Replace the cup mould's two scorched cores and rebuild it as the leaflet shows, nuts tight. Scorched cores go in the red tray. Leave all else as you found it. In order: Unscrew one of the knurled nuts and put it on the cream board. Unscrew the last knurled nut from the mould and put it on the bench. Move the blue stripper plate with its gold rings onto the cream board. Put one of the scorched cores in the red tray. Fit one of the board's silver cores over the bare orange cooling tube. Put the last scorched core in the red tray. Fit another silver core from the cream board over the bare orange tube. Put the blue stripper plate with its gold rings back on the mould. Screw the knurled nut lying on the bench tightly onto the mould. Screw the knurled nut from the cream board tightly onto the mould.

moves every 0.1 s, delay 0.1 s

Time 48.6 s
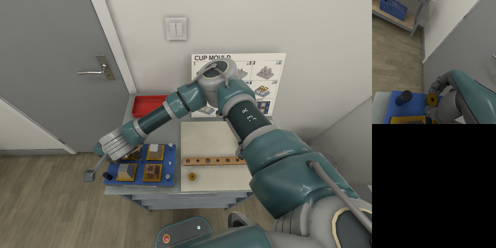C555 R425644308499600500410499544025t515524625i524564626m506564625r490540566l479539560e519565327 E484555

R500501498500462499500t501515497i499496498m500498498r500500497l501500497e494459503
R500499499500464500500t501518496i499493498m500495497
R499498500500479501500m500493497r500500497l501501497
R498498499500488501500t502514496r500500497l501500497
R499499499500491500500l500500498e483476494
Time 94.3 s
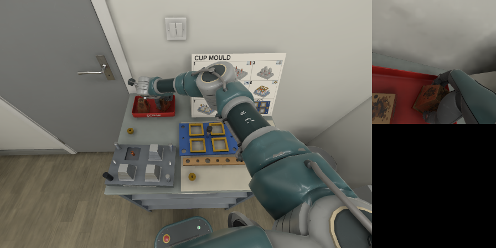C555 R467652390498600499547502588045t515515624i524575625m505575625r490544556l478542551e519567326 E484555

hold
hold
hold
hold
Rt503541487m500481494
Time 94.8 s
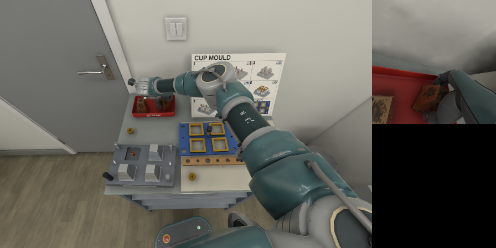C555 R467652390498600499547502588045t515515624i524575625m505575625r490544556l478542551e519567326 E484555

hold
hold
Rt502537489i499482496m500482495
R500501498t501517497i499492499m500492498
Rt501500500i499500500m499500500
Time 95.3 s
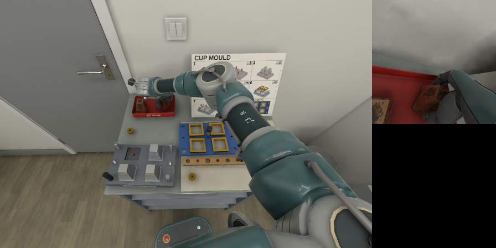C555 R467652390498600499547502588045t515515624i524575625m506575625r490544556l478542551e519567326 E484555

Rt500499500i500501500m499501500
Rt500499500i500502500m500502500
R500499498t500499500i500502500m500502500
R500488498t500498500i500504500m500504500
R499476499t500493500i500509500m500509500r500498504l500499504
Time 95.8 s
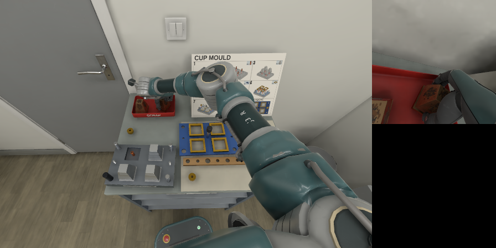C555 R467653390498600498547502588051t515512624i524577625m505578625r490544556l478542551e519567326 E484555

R499469499t500490500i500514500m501514500l500499503
R500468498t500491500r500498507l501498505
R499467497t500495500i500505500m501505500r500499504l500500503
R497469494500501500500t500499500i500501500m500501500r500500504l500501503
R494475485500504500500r500500502l500500503
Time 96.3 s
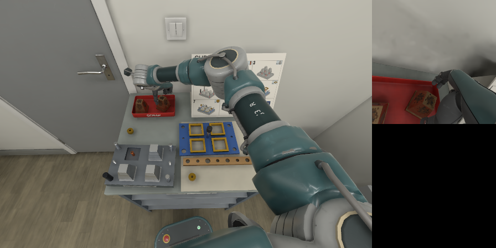C555 R467637389498600498547502588076t515501625i524592625m506592625r490541562l478540556e523558328 E484555

R493482476499508499500r500500502l500500502
R505491470499512499500r500500502
R521497468500515500500l501499501
R539500472500517500500r500499501
R548500477500517499500
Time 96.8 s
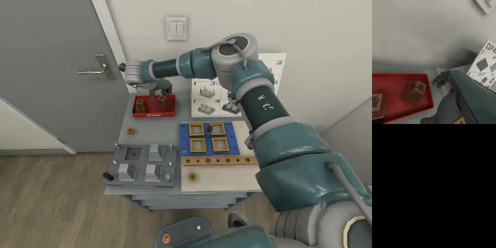C555 R470630378498600499561502579075t515502624i524592626m506592625r490541565l478540559e528552329 E484555

R543500483499514499500
R533500487499511499500
R528500489500509499500
R527500489500508499500
R527500490499508500500
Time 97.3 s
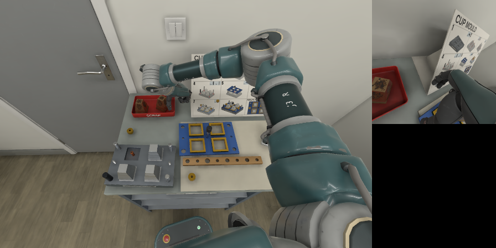C555 R490629369499600499578502562075t515502625i524592626m506592625r490540566l479539559e543550329 E484555

R527500490499508500500
R527499490500508499500
R526499490500509499500
R526500490500509500500
R526500489500508500500
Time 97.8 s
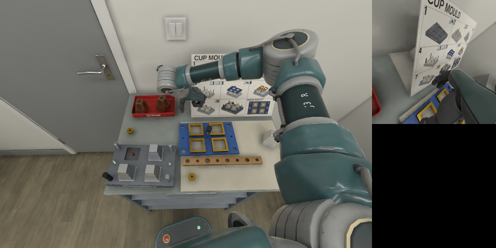C555 R504629364499600499587502549075t515502625i524592626m506592625r490540566l479539559e555549327 E484555

R527499489500508499500
R527499489500508499500
R526500490500508500500
R526500490500508500500
R526500490500508499500
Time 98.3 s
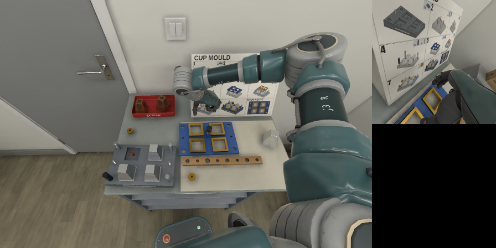C555 R519630359499600499594501535075t515502625i524592626m506592625r490540566l479539559e566549324 E484555

R526499489500508499500
R527499489500508500500
R527499490500509500500
R527500490500509499500
R526500490500508499500
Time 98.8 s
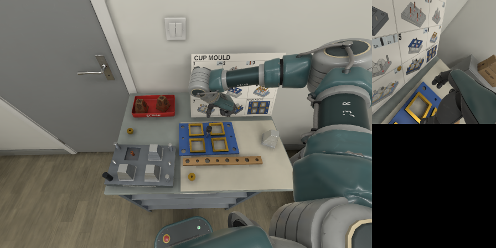C555 R534630354499600499598501520075t515502625i524592626m506592625r490540566l479539559e578549318 E484555

R526499490500508500500
R526499489500508500500
R527499489500508500500
R526499490500508499500
R526499490500508499500
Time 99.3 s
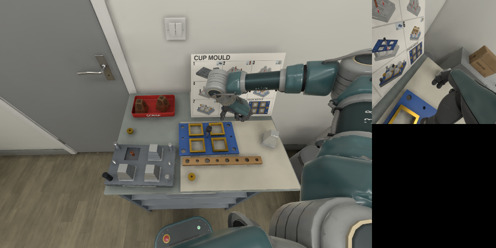C555 R547630350499600499600501507075t515502625i524592626m506592625r490540566l479539559e589550311 E484555

R526500490500508500500
R527500489500509500500
R527499489500509500500
R526499490500508499500
R526499490500508499500
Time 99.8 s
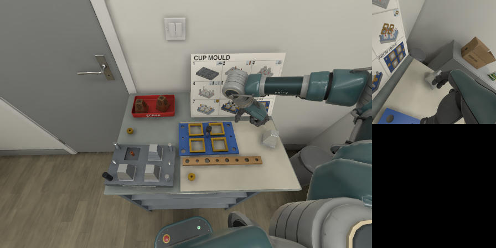C555 R562630345499600500600501491075t515502625i524592626m506592625r490540566l479539559e598550302 E484555

R526500489500508499500
R529499489500509500500
R538499486500512500500
R546501483500514500500
R539508485500511499500
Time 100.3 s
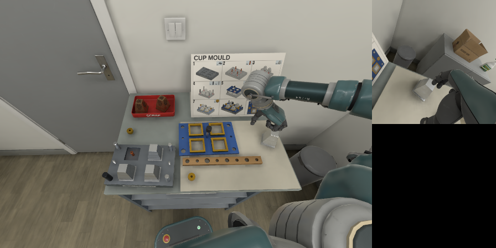C555 R580630339499600499596500472075t515502625i524592626m506592625r490540566l479539559e607551291 E484555

R526514490501508499500
R511511495
hold
hold
hold
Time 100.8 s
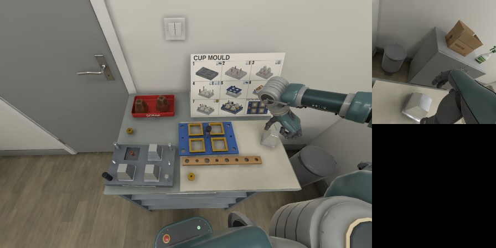C555 R592634335500600500592500460075t515502625i524592626m506592625r490540566l479539559e611553284 E484555

R499512500t500502500i500498500m500497500
R499525502t500504500i500496500m500495500
R498530503499499500500t500504500i500496500m500495500e491502517
R498528502t500504500i500496500m500495500
R498522500t500504500i500495500m500495500
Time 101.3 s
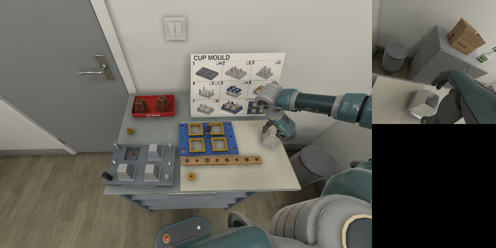C555 R592641336500600500592500460070t515504625i524589626m506588625r490540566l479539559e608554288 E484555

R499516498t500504500i500495500m500495500
R500508498t500504500i500495500m500495500
Rt500504500i500495500m500495500
R499499499t500504500i500495500m500495500
Rt500504500i500495500m500495500
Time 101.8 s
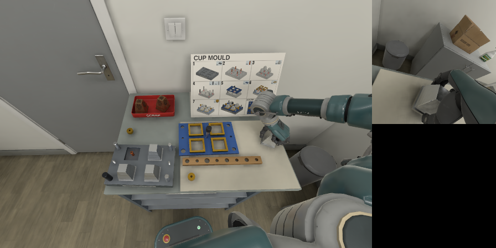C555 R592651336500600499592500461055t515510625i524581626m506580625r490540566l479539559e606555292 E484555

Rt500504500i500495500m500495500
Rt500499500i500495500m501500500
Rt500506499i500497499m500497499
Rt501522496i499491498m500490497r500501498l500500498
R499494499t503537491i498484497m499483495r500500497
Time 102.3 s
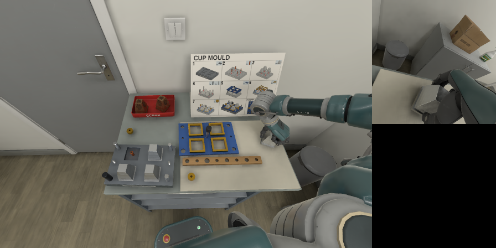C555 R592651336500600499592500461049t515512624i524576626m506577625r490540566l479539559e606555292 E484555

R499485499t504540489i498481496m499481494l501500497
R499476499t504540488i498479495m499479493r500500497
R499472498r500500497l501501498
R499472499t503540487i498479495l500500498
R499473499r500500497l500500498
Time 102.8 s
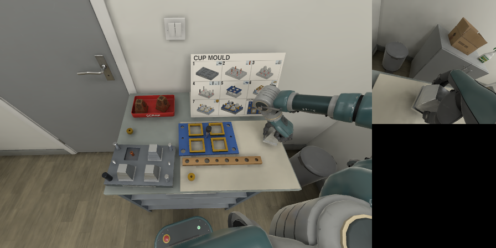C555 R591643336500600499592500461045t515515624i524575625m506575625r491540562l479539556e608554288 E484555

R499473499
R499474499r499500497l500501498
R497475499500499500500
R493475499501497500500
R483478497501494499500r500501499l500501499
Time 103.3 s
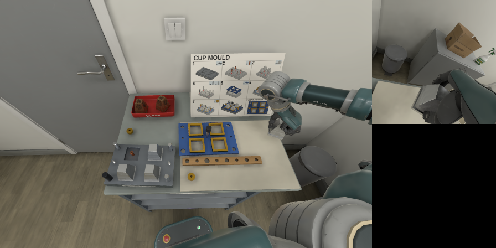C555 R591631336500600499592500461045t515515624i524575625m506575625r490540558l479540553e611552284 E484555

R469484495500489499500
R456490494500485499500e491495516
R450495494500482499500r500501499l500501499e487494521
R448498493500481500500e484496525
R448499493500481500500e481496527
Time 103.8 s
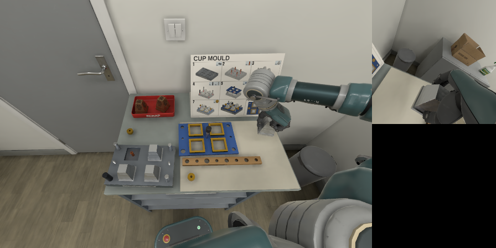C555 R574623334501600500599499483045t515515624i524575625m506575625r490541557l478541552e608551290 E484555

R448498493501482500500r500502499e475495531
R447498493500481499500
R447499492500481499500
R447499493500481500500
R448498493500481500500e464496529
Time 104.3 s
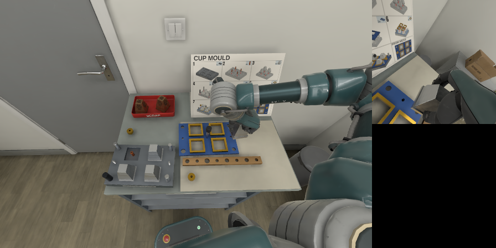C555 R546623331503600501598497518045t515515624i524575625m506575625r490543556l478542551e593549307 E484555

R448498492500481500500e457488529
R448498493500482499500e453489527
R447498493500482499500e451491524
R447498493500481500500e447486519
R448498493500481500500e448486515
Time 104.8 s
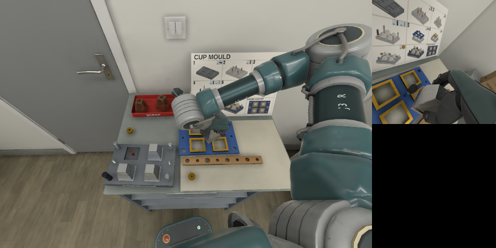C555 R518622328504600502586495551045t515515624i524575625m506575625r490543556l478542551e568544323 E484555

R449498492500481499500e451494511
R448498492500481499500t502540487m500479493e453498508
R448498493500481499500
R448499493499481499500
R448499492499481499500
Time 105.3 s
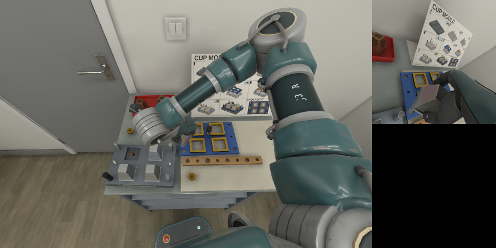C555 R491623325505600504562494578045t514515624i524575625m506576625r490543556l478542551e541541329 E484555

R448498492500481499500
R448498493500481500500
R448498493500481500500
R448498493500481499500e466505493
R448499493499481499500e470507493
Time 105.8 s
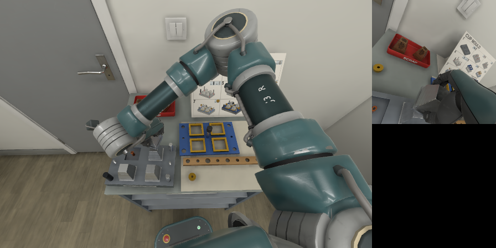C555 R463623321506600504531494595045t514515624i524575625m507576625r490543556l478542551e519541327 E484555

R454505494499483499500e474508493
R464515495500487499500e480520495
R477523496500492500500e490533499
R490525498500496501500
R499525499e504536500
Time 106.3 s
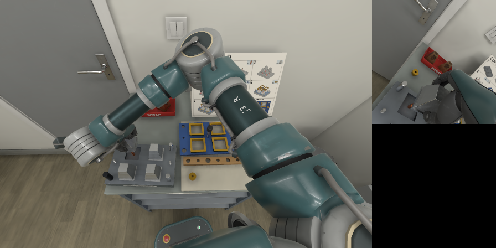C555 R442628319507600505504495600045t514515624i524575625m507576625r490543556l478542551e506550324 E484555

R501523498e506534500
R502517499e503521499
hold
R500500499
hold
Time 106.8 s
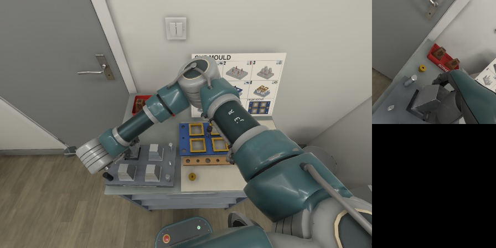C555 R441639319507600505503495600045t514515624i524575625m507576625r490543556l478542551e507562323 E484555

Rt505540488
hold
hold
R501499499
hold
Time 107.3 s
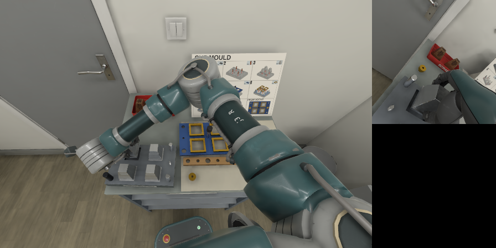C555 R441639319506600505503495600045t515515625i524575625m507575625r490543556l478542551e507562323 E484555

hold
R500498499
hold
R500499499
R500505499
R500510500
R500510500
R500508499
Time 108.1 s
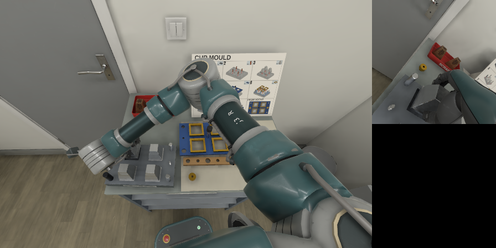C555 R442642319506600505503495600045t515515625i524575625m507575625r490543556l478542551e507564323 E484555

R499505497e499508498
R498501497e500510498
R498499497
R499500498
R500502499498500502500e508505502
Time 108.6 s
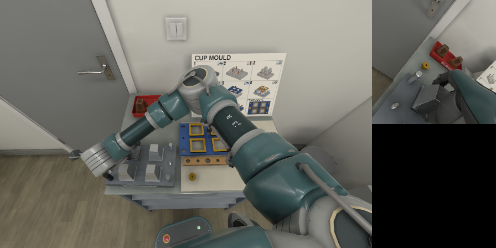C555 R441645318506600505503495600045t515515625i524575625m507575625r490543556l478542551e507568323 E484555

R502504500496500504500e515510503
R503506501496500505500
R503507500497500503500
R501504500
hold
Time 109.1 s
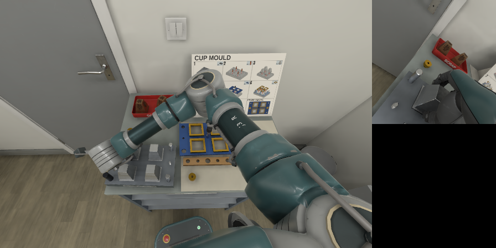C555 R441647319501600500503500600045t515515625i524575625m507575625r490543556l478542551e512571323 E484555

hold
R500501499t501521496i499489498m499489497
Rt500501500i500500501m500499500
Rt500499500i500501500m500501500
R500501499t500499500i500502500m500502500
Rt500499500i500502500m500502500
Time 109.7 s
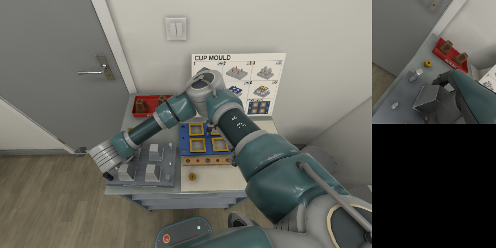C555 R441648319501600499503501600049t515512625i524577626m507577626r490543556l478542551e512571324 E484555

R500499499i500502500m500502500
R500488499t500503500i500498500m500499500r500497510l501497509
R500476499t500512499i499494499m500495499r500497509l501497508
R500470499t501522496i499489498m499489497r500499505l501499504
R501469499500500501500t500501500i500502500m500501500r500500502l500500502
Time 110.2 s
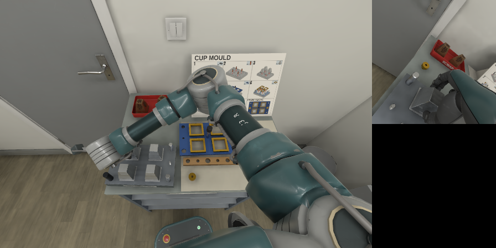C555 R442643319501600499503501600046t515515625i524576626m507576625r490540563l479539557e513568324 E484555

R507469502r500500502
R516473504t499492501
R532483507500499501500t500497500
R547492510
R555498512500499501500
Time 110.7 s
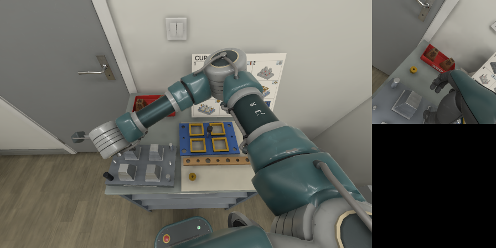C555 R452629322499600499502501600046t515516624i524577626m506577625r490540566l479539559e522559328 E484555

R556500513500499501500e563495501
R556501513500499501500
R555501512500499501500
R554501512501499501500
R554500512501499501500
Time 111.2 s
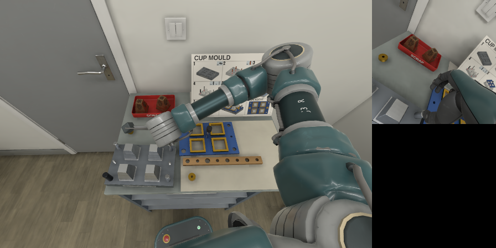C555 R482629329496600499501501600046t515516624i524577626m506577625r490540566l479539559e555556327 E484555

R555500512500499501500
R555500513500500501500
R555501513500500502500
R553501512500499502500
R543500509
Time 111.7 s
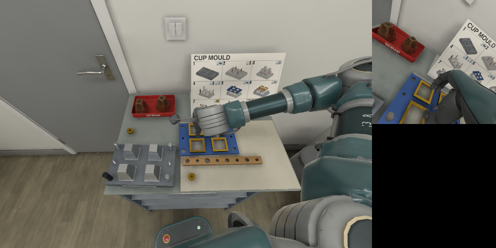C555 R511630337493600500499500600046t515516624i524577626m506577625r490540566l479539559e589553311 E484555

R530500506
R515500503
R504500501
R499500500501500500500
hold
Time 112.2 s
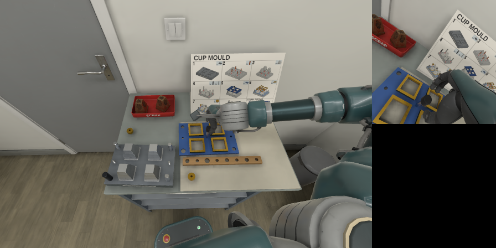C555 R522630340493600500499500600046t515516624i524577626m506577625r490540566l479539559e602552298 E484555

R500499498
R500501498t500503500i500497500m500497500
R499508499500499500500t500505500i500495500m500495500
R498517499t500505500i500495500m500495500e497501505
R499521499t500504500i500494500m500495500e495503506
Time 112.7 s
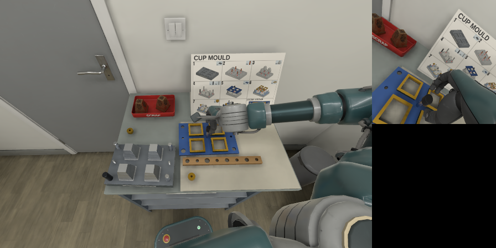C555 R522632340492600500498500600039t515520624i524574626m506574625r490540566l479539559e602553298 E484555

R499520499t500504500i500494500m500495500e495507505
R499518498i500494500m500495500
R499515498t500504500i500494500m500495500
R500509499500499500500t500504500i500494500m500495500
Rt500504500i500494500m500495500
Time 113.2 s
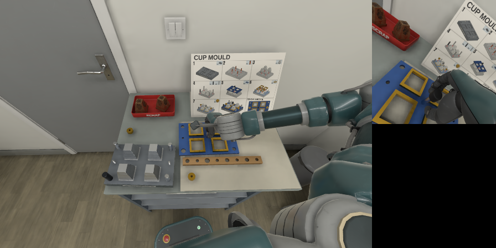C555 R522642339492600500497500600026t515525624i524565626m506566625r490540566l479539559e599556301 E484555

Rt500504500i500494500m500495500
Rt500504500i500494500m500495500
Rt500504500i500499499m500495500
Rt499504500m500495500
Rt499505500m500495500
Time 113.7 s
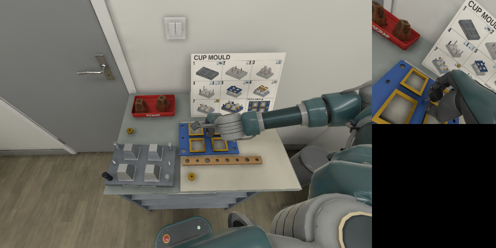C555 R522642340492600500497500600014t516531624i524560626m506558625r490540566l479539559e599556301 E484555

R499499498t500505500m500499500
Rt500505500
Rt500505500i499500500m500501499
Rt500505500
Rt500501500m500499500
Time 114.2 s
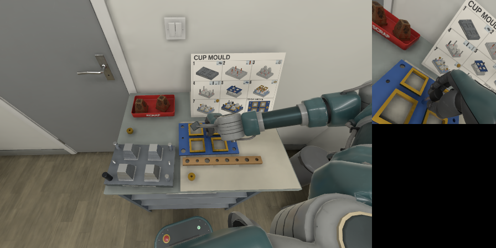C555 R522642339492600500497500600007t515538625i524562625m506558625r490540566l479539559e599556301 E484555

Rt503522490i498488496m499487494r500500499l500500499
Rt507543473i496476489m498476486r500500497l501500497
Rt511553456i495468483m497470479
Rt510549458i494468482m498481487r500500497
R499496501m499482489r500500497l500500498
R499489500501500499500t510547460i493468482l500500498
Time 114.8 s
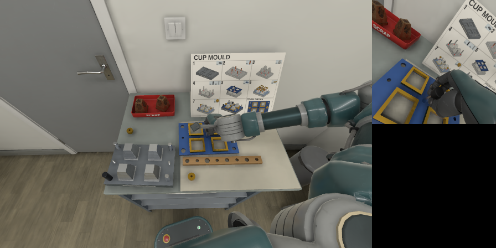C555 R522643339492600499497500600000t515544622i525560625m505548621r490540563l479539557e599556301 E484555

R499481500r500500497l500501498
R498473499t510546461r500500497l501501498
R499464499
R499462498i493467481r499501498l500501498
R498467499
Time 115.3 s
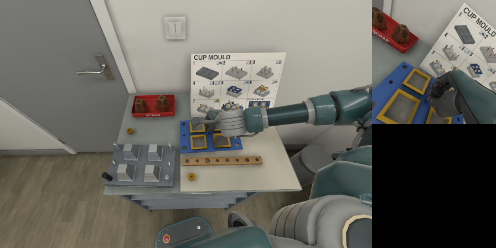C555 R522634339493600500497500600000t515545621i525560625m505548621r491540559l479540553e601553298 E484555

R499480499
R499490499m499483489r500501499l500501499
hold
hold
R500487499502500506500i493466481m499483490r500501499
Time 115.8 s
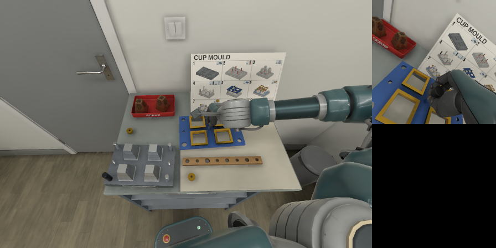C555 R522627339493600500497500600000t515545621i525560625m505548621r490542557l478542552e603551296 E484555

R499479498503500511500
R491475497503500508500t510546460i493470484m499480485r500501499
R479478496e492491511
R462484498501501500500
R450489498
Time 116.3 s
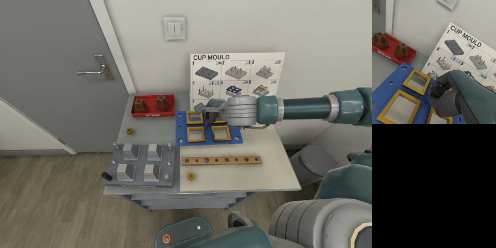C555 R519621339482598502497497600000t515545621i525560625m505548621r490543556l478542551e604550294 E484555

R446492493500501500500m499482487
R447492488
R450491482501502500500e449497536
R453491477e446497531
R454491472502501500500
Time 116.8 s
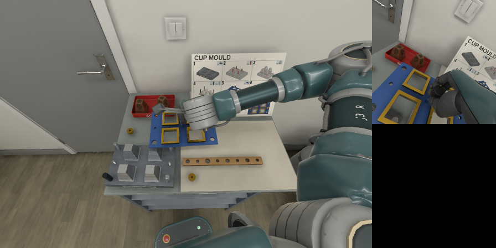C555 R494618335483598502499498600000t515546621i526560624m505547620r490543556l478542551e579548317 E484555

R456492468501501500500
R458491466501501500500
R460491465501501500500
R460491464501502500500
R461493464e438504502
